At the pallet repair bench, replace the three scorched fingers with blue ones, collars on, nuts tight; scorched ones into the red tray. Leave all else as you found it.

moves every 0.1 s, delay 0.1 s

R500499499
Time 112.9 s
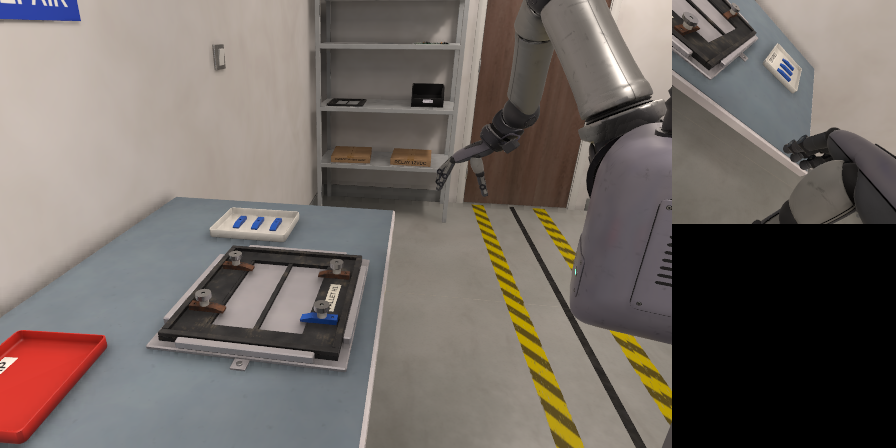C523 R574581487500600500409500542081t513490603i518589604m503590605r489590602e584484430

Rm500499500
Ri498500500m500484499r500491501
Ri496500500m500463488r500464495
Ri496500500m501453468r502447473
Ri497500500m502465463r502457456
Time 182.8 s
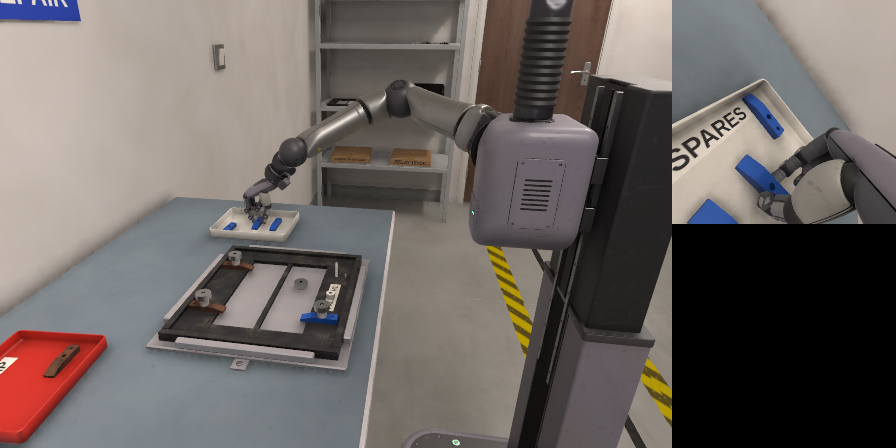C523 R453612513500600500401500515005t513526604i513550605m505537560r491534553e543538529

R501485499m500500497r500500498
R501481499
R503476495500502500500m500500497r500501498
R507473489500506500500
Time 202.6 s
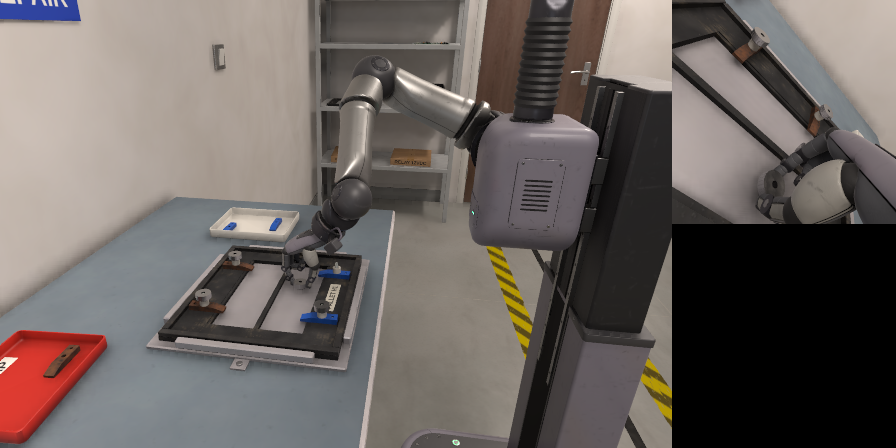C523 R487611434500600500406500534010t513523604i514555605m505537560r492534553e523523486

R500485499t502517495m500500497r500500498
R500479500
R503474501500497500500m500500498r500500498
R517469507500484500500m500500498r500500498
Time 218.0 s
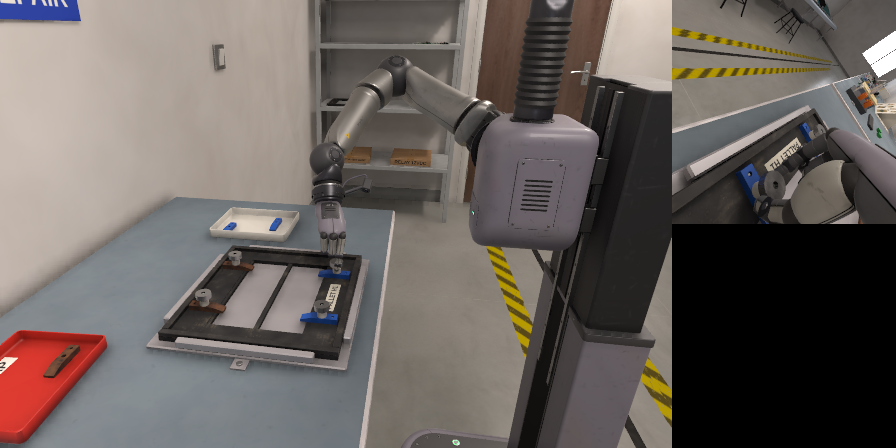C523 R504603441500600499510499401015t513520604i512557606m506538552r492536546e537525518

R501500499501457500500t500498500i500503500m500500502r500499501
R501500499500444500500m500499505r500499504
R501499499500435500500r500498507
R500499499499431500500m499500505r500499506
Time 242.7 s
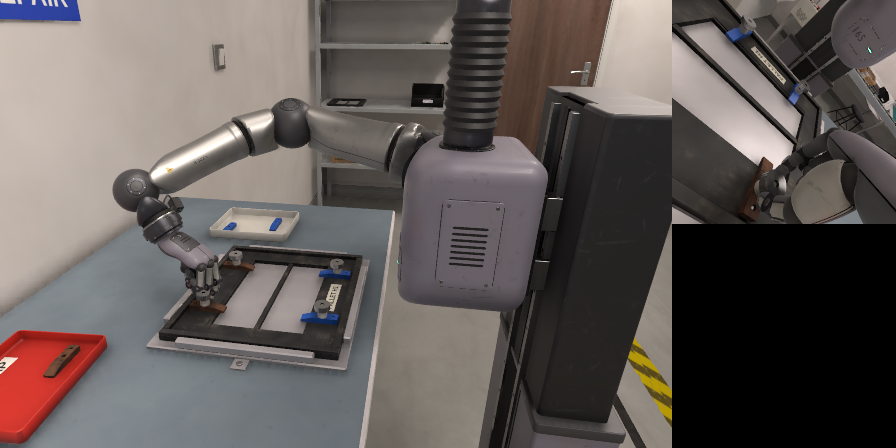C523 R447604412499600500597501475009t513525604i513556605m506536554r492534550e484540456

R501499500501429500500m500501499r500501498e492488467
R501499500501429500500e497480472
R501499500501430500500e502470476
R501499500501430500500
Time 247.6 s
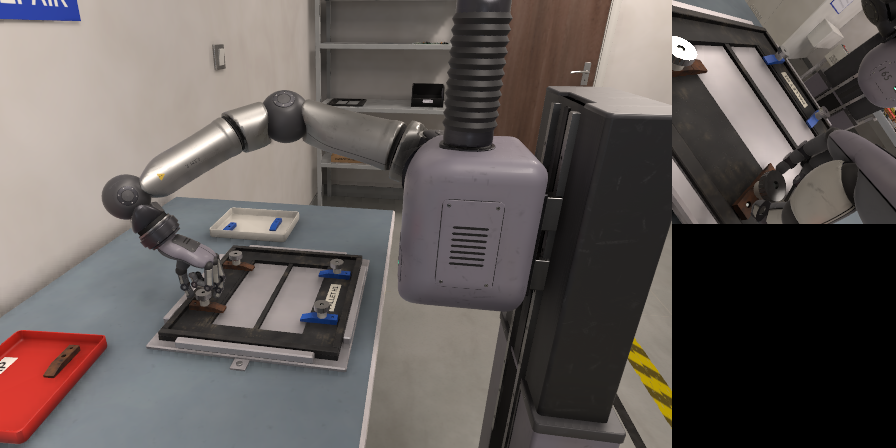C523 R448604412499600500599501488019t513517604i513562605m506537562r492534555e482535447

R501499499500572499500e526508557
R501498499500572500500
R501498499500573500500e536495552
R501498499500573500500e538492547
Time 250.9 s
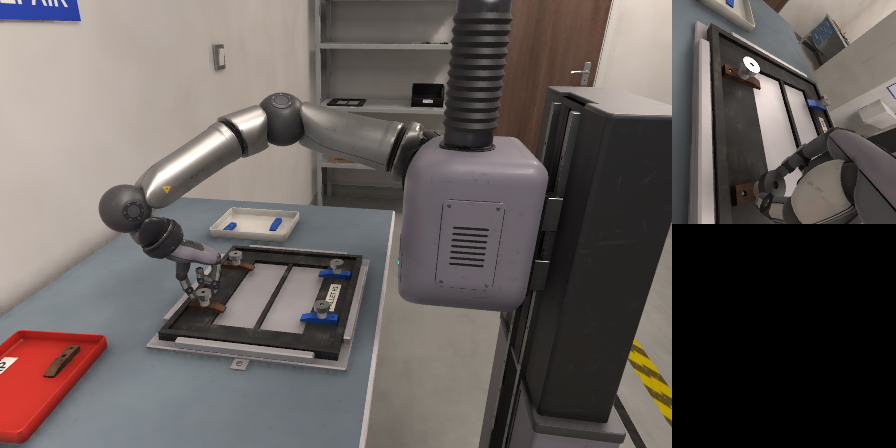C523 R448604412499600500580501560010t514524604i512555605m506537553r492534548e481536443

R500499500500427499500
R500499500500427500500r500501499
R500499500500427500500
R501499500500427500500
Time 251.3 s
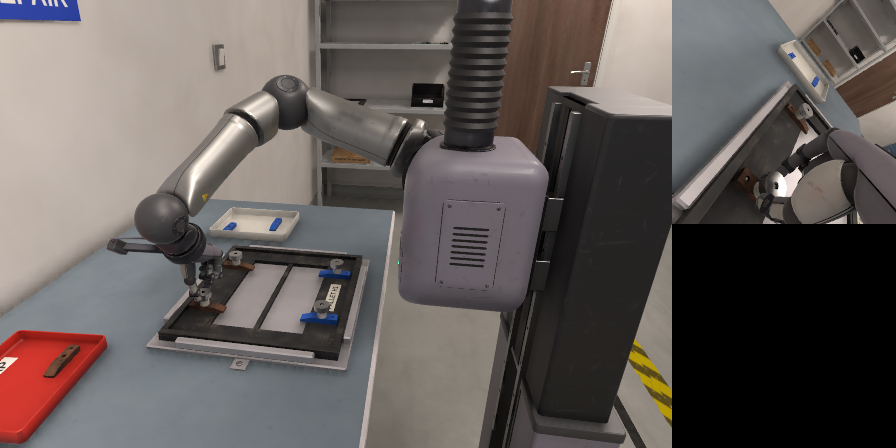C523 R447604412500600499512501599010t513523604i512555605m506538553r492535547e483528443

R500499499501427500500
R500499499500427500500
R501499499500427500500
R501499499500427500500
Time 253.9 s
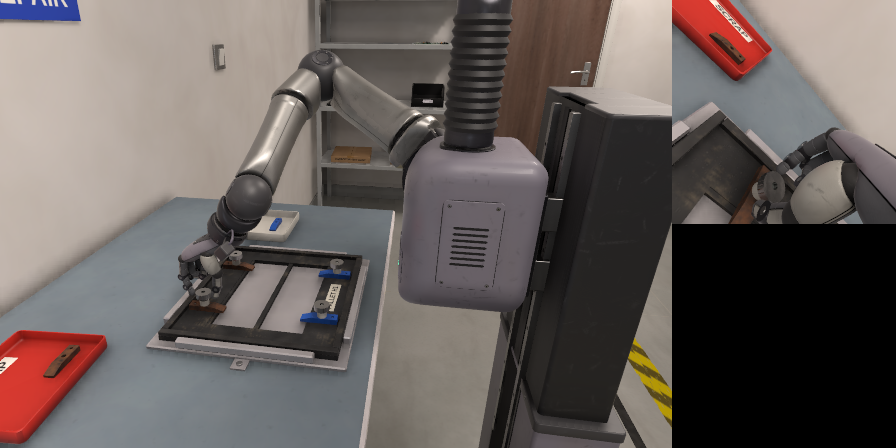C523 R447603412501600499407501536019t513517604i512562605m506536559r492534552e496520463

R502499499501573501500
R502499498501573501500m500501501
R502499498501573500500
R501499499501573500500
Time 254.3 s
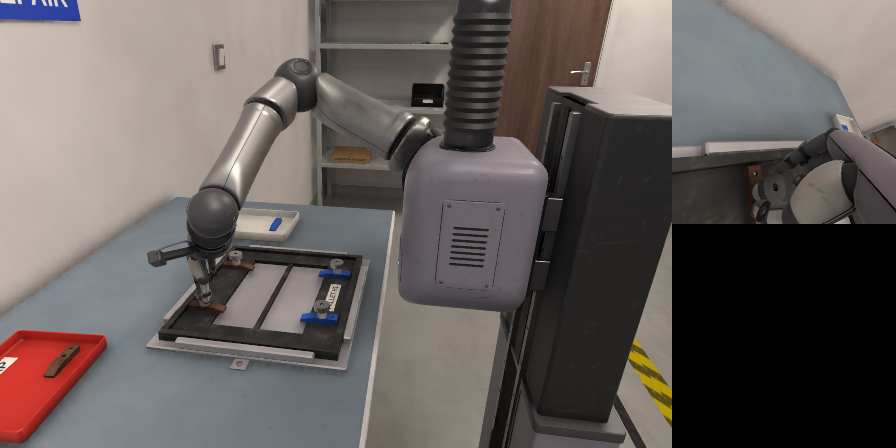C523 R447603412500600499461501592019t513517604i512562606m505536561r492534555e487523449

R501499499500572500500m500500501
R501500499500572500500e490517483
R501500499500572500500
R501499499500573500500
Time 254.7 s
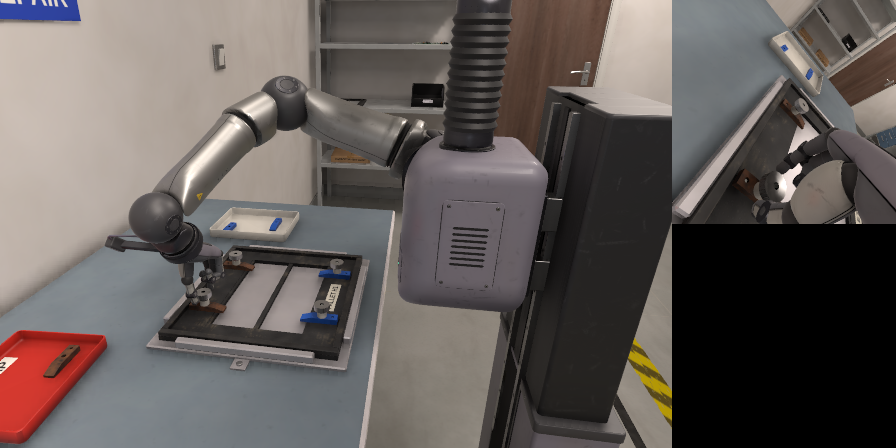C523 R447603412500600499539501592020t513517604i512562606m505536562r492534555e482529442

R501499499500573500500
R501499500500573499500
R501499500500573499500
R501499500500573499500
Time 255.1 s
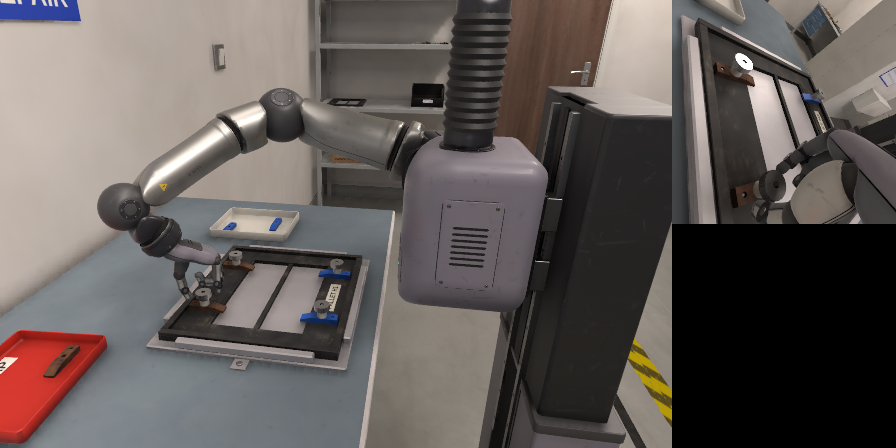C523 R447603412499600500593501536019t513517604i512562606m505536562r492534555e481534443

R501499500500573500500e513505544
R501499500500573500500e519508553
R501499499500573499500
R501498499500573499500e532505557
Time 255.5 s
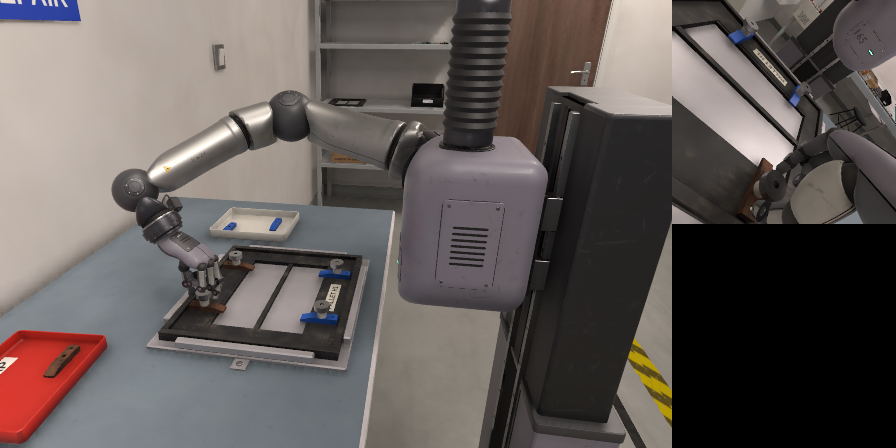C523 R447604412499600500591501458019t513517604i512562606m505536562r492534555e484536455

R501498499499573499500
R501498499499573500500
R501498499499571500500
R500498498499557500500
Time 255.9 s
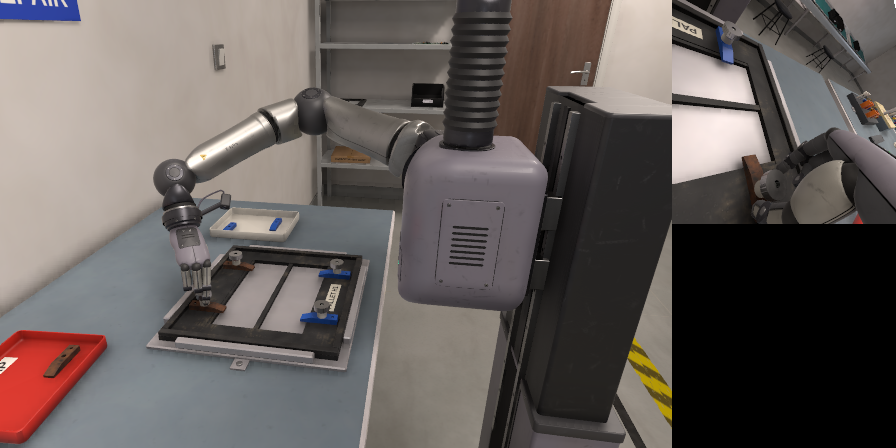C523 R447604413500600501533501406019t513517604i512562606m505536562r492534555e495536472

R500498498498540500500
R500498498499522500500
R500499499
hold
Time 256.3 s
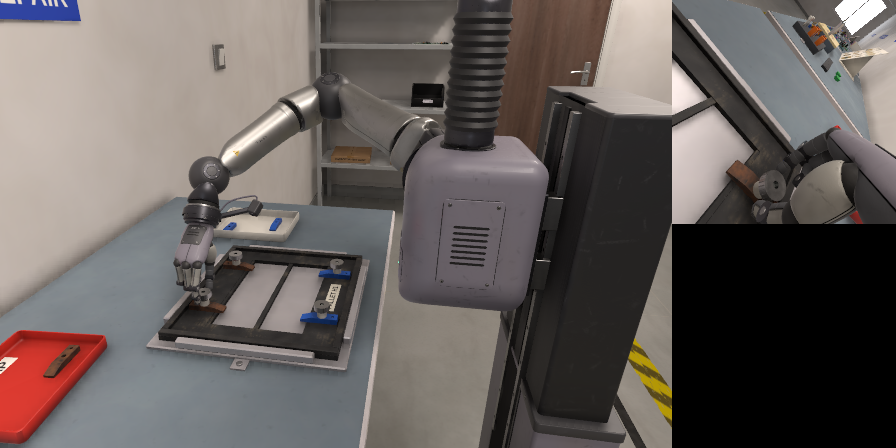C523 R448603412500600500482500402019t513517604i512562606m505536562r492534555e502530478

R501500499500501500500
hold
hold
R500499499500498500500t500505500i500494500
R500499499500497500500
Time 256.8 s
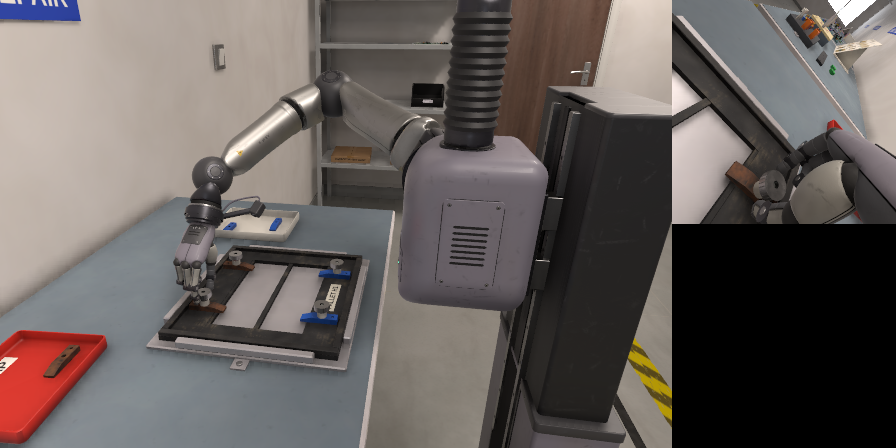C523 R448603412500600500478500402019t513517604i512562606m505536562r492534555e502529478

R500499498500496500500i500494500
R500500498500495500500t500504500i500498500
R500500499500493500500t499501500
R500499499500489500500t500505499i501492498m500500499
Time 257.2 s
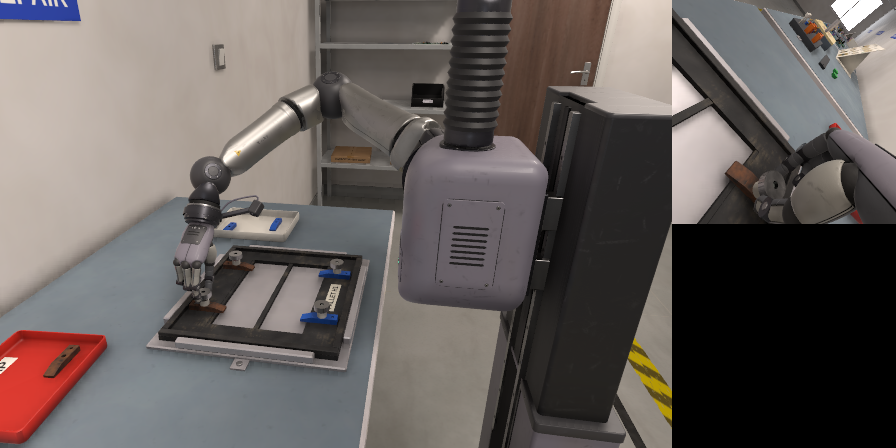C523 R448603412500600500482500402013t513521605i512558606m505536562r492534555e502530478

R501499499500480500500t501512497i502486496m500500497r500500498
R501499499501469500500t502516495i503481494
R501500499501454500500t501516495m500500497r500500497
R501499499500440500500m500500497
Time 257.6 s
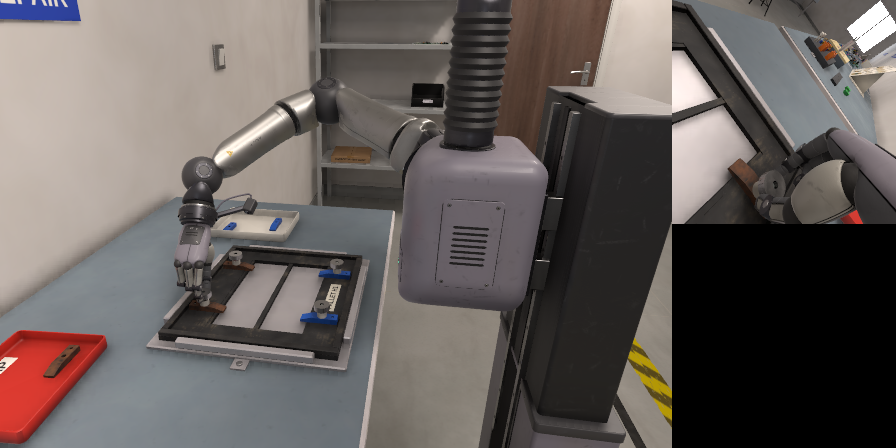C523 R447603412500600500501500400010t514523604i513556605m505536560r492534554e500533477

R501499499500432500500i503482494r500500498
R501499499499428500500m500500497r500500498
R501499499499426500500r500500498
R501499499500426499500
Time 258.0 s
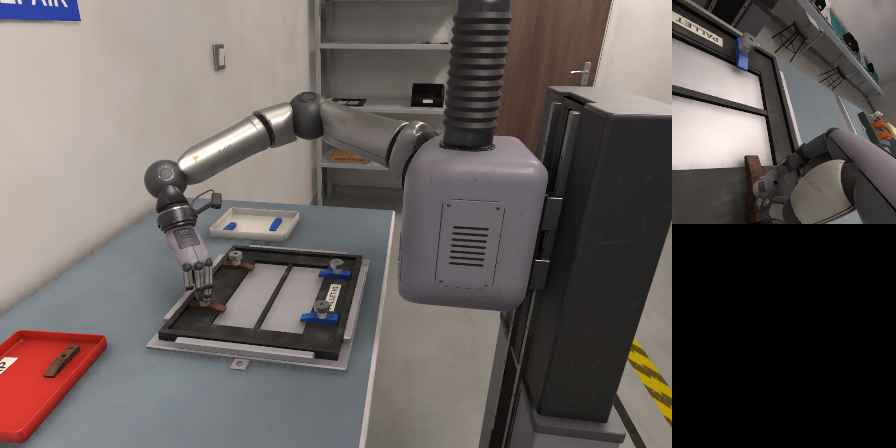C523 R447603412499600501564501423009t514524604i513556605m505537557r492534551e490539466

R501499500500425499500m500500498r500500498
R501499500501426500500
R501499500500426500500e490489463
R501499499501426500500m500501499r500501499e495476464
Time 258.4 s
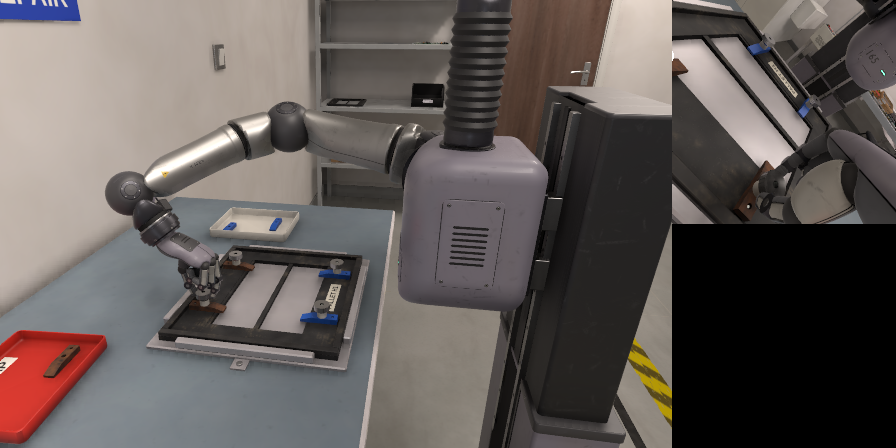C523 R447603412499600499600501494010t514524604i513555605m505537554r492534549e482541451

R500499500501426500500
R500499500501426500500
R500499500500426499500
R500499500500426499500m500500499r500501499e509474502
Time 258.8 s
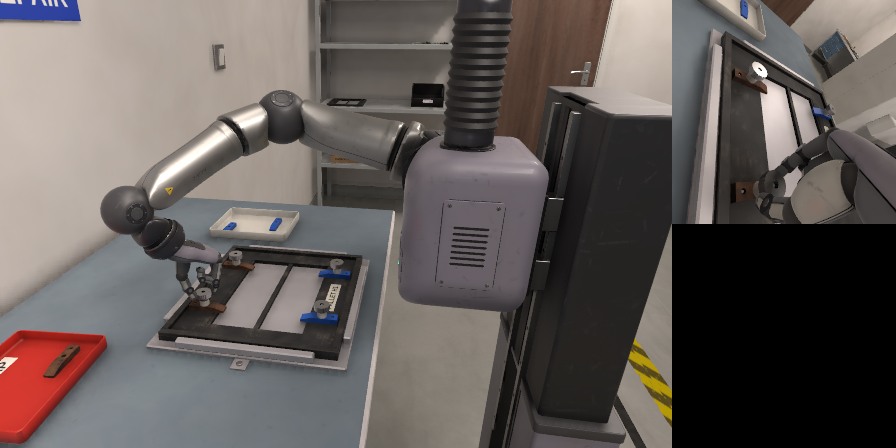C523 R448603412499600500574501568010t514524604i513555605m505537553r492535548e481534442

R500499500500426500500
R500499500501426500500
R500499499500426500500
R500499499501426500500
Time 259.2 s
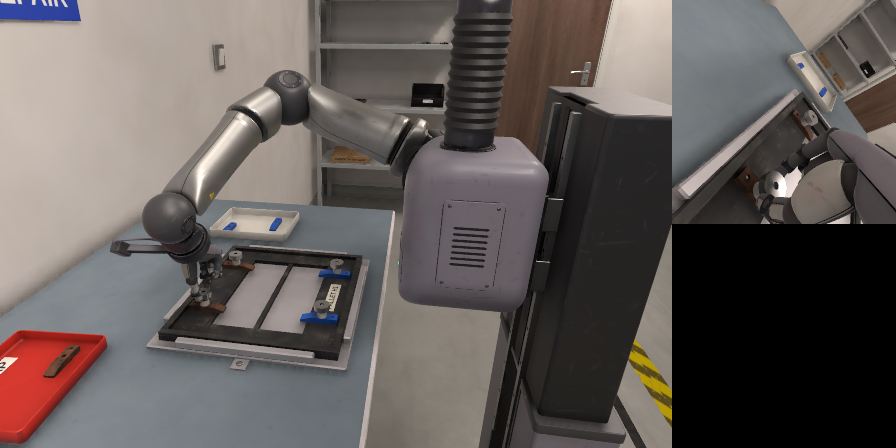C523 R447603412500600499501501600010t513523604i513555605m505537552r492536547e484526444

R500499499500426500500
R500499499500426500500
R501499499500426500500t501517495i502484495
R501499499500426500500
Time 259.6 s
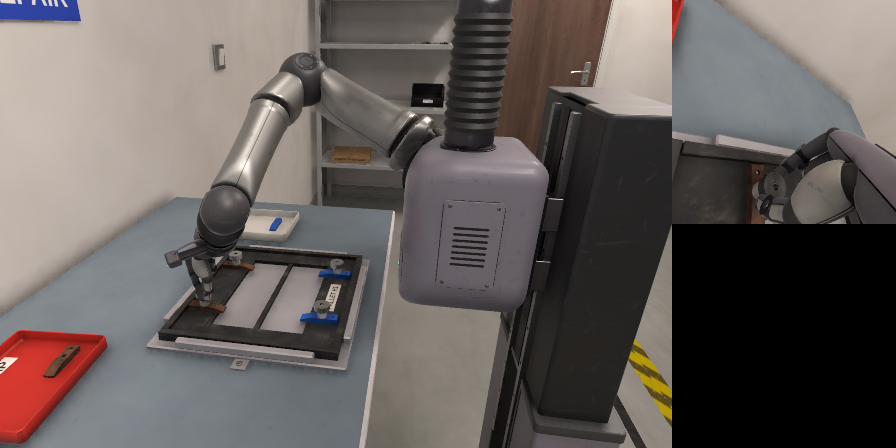C523 R447603412500600500428501570011t513523604i513554605m505537552r492536547e491520455

R501499499500426500500
R501499499500428501500e533503543
R501499499500442501500
R500499499500459502500
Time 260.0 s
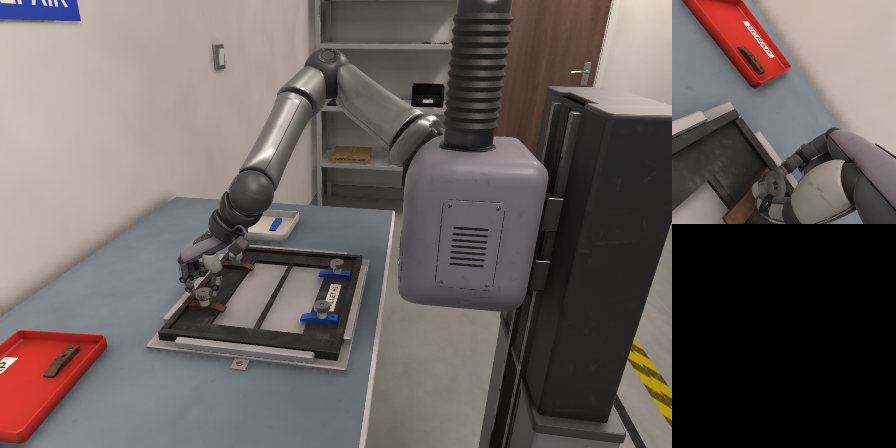C523 R447603412501600500400501497010t514523604i512555605m505537552r492536547e501519470

R500499499500478501500
hold
hold
R500499499
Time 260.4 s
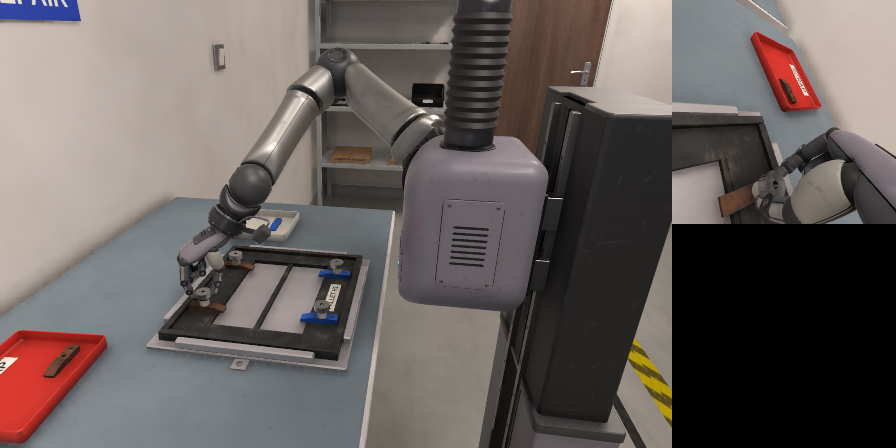C523 R448603412500600500408500462010t514524604i512555606m505537552r492536547e505519474

hold
R500499499500500500500
R500499499500501500500t499508498i501491498
R500499499500503500500t500501500i500500501
R500499499500506500500t500499500i500501500
R500500499500510500500t500498500i500502500e497505501
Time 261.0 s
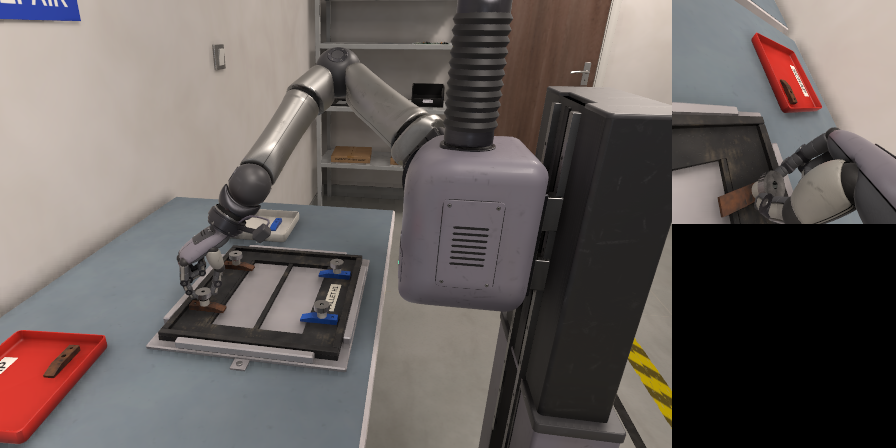C523 R447603412500600500407500462011t514523604i512556606m505537552r492536547e505519474

R500500499500518500500t500497500i500503499
R501500499500529500500t499495500i500506500m500499502r500499502
R501500499500543500500t499495500i500505500m500499506r500499504
R500499498500557500500t499498500i500502500m500498506r500498505
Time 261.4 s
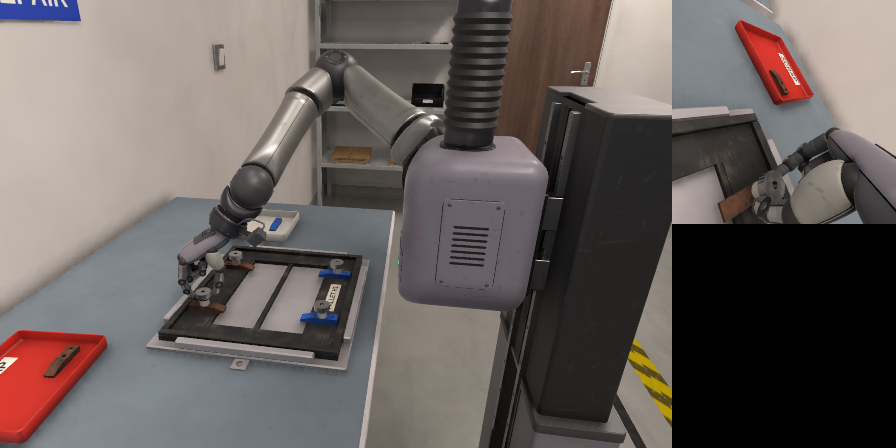C523 R447603412500600500402500478017t514519604i512560606m505537553r492535547e503520473

R500499498500566500500m500500505r500499505
R500499498501572501500m500501504r500500504e467502452
R501499499501574500500m500501504r500500503
R501499499501574500500m500500502
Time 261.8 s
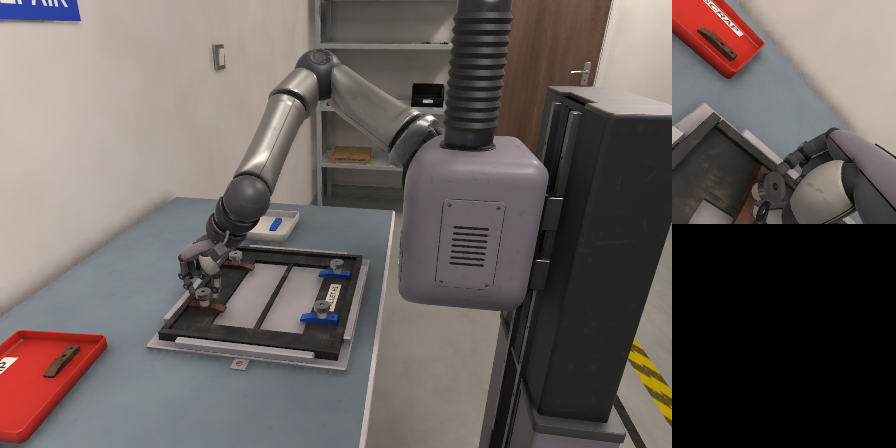C523 R447603412501600499410501543019t513517604i512562606m505536560r492534554e495519461

R501499499501574500500m500500501
R502499499501574500500m500500501
R502499499501574500500
R502499499501574500500
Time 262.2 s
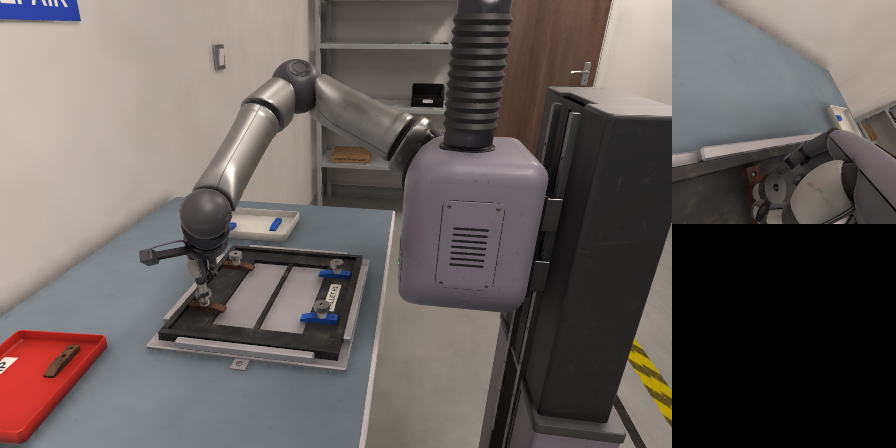C523 R447603412500600499470501595019t513517604i512562606m505536562r492534555e486523448

R501499499501574500500
R501500499501574500500e491518487
R501500499500574500500
R501499499500574500500
